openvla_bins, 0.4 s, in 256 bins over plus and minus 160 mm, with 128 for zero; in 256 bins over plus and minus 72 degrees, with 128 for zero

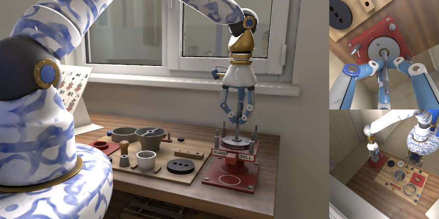R 203 24 755, 1 97 24, 100 -3 9, 7, tips 0 -10 146, 11 6 146, -10 6 147. Camera 352, 0 -97 -23

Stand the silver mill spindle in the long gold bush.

128 128 128 128 128 128 35 128 123 128 132 130 128 124 130 128
